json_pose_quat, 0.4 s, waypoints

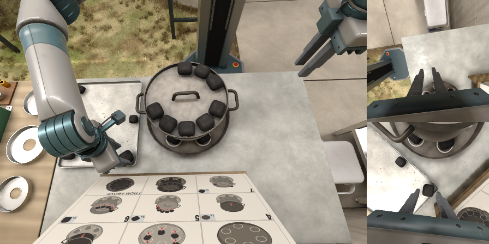R 726 -424 866, -1 0 -100, 84 54 -1, 55. L 528 115 1025, 0 0 -100, 100 -1 0, 27. Camera 824 -205 1426, -34 -2 -94, 2 100 -3
{"right": {"position": [0.726, -0.424, 0.866], "rotation": [0.007, -0.479, -0.878, 0.001], "gripper": 0.055}, "left": {"position": [0.528, 0.115, 1.025], "rotation": [0.001, 0.710, 0.704, 0.001], "gripper": 0.027}}

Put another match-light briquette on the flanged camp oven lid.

{"right": {"position": [0.728, -0.424, 0.827], "rotation": [-0.002, -0.483, -0.876, 0.003]}, "left": {"position": [0.527, 0.115, 1.025], "rotation": [0.001, 0.710, 0.705, 0.001]}}
